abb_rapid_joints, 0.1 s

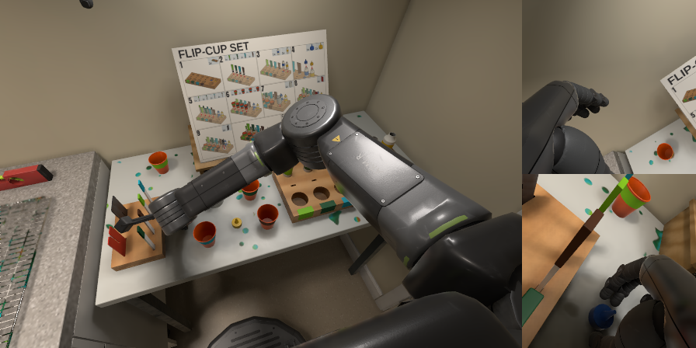R joints 82 -1 -117 87 41 -69 106, 453 86 16, 0 0 -100, 100 4 0, 38, tips 15 21 124, 24 73 125, 6 74 125, -10 40 66, -22 39 60. L joints 107 12 -55 61 57 -104 38, 583 94 513, 0 0 -100, -100 0 0, 96, tips 15 12 123, 21 -106 124, 4 -106 125, -13 -107 122, -28 -104 102. Torso joints 349. Base. Head -17 50. Camera 72 -22 616, 61 -19 -77, -29 -96 0
T_ROB_R: MoveAbsJ [81.9,-0.5,-116.7,87.1,41.4,-68.7,106.5], vmax, fine, tool0;
T_ROB_R: g_MoveTo 37.8;
T_ROB_R: Set_thumb [14.9,20.7,124.2];
T_ROB_R: Set_index [23.6,73.5,125.2];
T_ROB_R: Set_middle [6.2,73.5,125.4];
T_ROB_R: Set_ring [-9.9,40.4,66.3];
T_ROB_R: Set_little [-21.6,38.9,60.0];
T_ROB_L: MoveAbsJ [106.7,12.4,-54.9,61.3,56.6,-104.5,38.2], vmax, fine, tool0;
T_ROB_L: g_MoveTo 96.0;
T_ROB_L: Set_thumb [15.1,12.0,123.1];
T_ROB_L: Set_index [21.1,-105.6,124.2];
T_ROB_L: Set_middle [4.0,-106.2,125.3];
T_ROB_L: Set_ring [-12.5,-106.9,121.5];
T_ROB_L: Set_little [-28.1,-104.4,102.2];
Set_torso [348.7];
Set_base [0.0,0.0,0.0];
Set_head [-17.1,49.9];

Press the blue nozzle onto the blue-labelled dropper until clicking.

T_ROB_R: MoveAbsJ [81.8,-0.5,-116.7,87.2,41.3,-68.7,106.6], vmax, fine, tool0;
T_ROB_R: g_MoveTo 34.0;
T_ROB_R: Set_thumb [14.9,23.7,124.2];
T_ROB_R: Set_index [23.6,71.5,125.2];
T_ROB_R: Set_middle [6.2,70.5,125.4];
T_ROB_R: Set_ring [-10.0,40.5,66.3];
T_ROB_R: Set_little [-21.0,38.9,59.7];
Set_head [-17.0,49.9];
